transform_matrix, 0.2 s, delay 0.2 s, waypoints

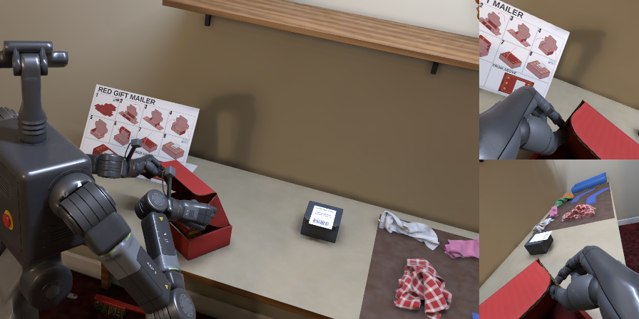R 464 -121 160, 75 42 -51, 50 -87 1, 0, tips 17 43 123, 16 60 125, 7 45 63, -10 43 56, -22 42 50. L 478 100 159, 69 -51 -51, -60 -80 -2, 0, tips 16 -38 124, 16 -55 126, 7 -45 62, -10 -43 56, -22 -42 51. Base. Camera -494 -1154 1114, 63 61 -48, 74 -67 12
right matrix: 0.433 0.498 0.751 0.464 0.262 -0.867 0.424 -0.121 0.863 0.013 -0.506 0.160; gripper: 0.000; thumb: 0.017 0.043 0.123; index: 0.016 0.060 0.125; middle: 0.007 0.045 0.063; ring: -0.010 0.043 0.056; little: -0.022 0.042 0.050
left matrix: 0.402 -0.600 0.691 0.478 -0.319 -0.800 -0.509 0.100 0.858 -0.016 -0.513 0.159; gripper: 0.000; thumb: 0.016 -0.038 0.124; index: 0.016 -0.055 0.126; middle: 0.007 -0.045 0.062; ring: -0.010 -0.043 0.056; little: -0.022 -0.042 0.051
base: 0.000 0.000 0.000

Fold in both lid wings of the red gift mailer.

right matrix: 0.308 0.523 0.794 0.440 0.196 -0.852 0.485 -0.118 0.931 0.006 -0.365 0.108; thumb: 0.017 0.055 0.119; index: 0.019 0.043 0.119; middle: 0.006 0.045 0.063
left matrix: 0.282 -0.628 0.725 0.454 -0.229 -0.778 -0.585 0.099 0.932 -0.001 -0.363 0.107; thumb: 0.018 -0.054 0.119; index: 0.020 -0.036 0.118; middle: 0.007 -0.045 0.063; ring: -0.011 -0.042 0.056; little: -0.021 -0.042 0.051
base: 0.000 0.000 -0.001
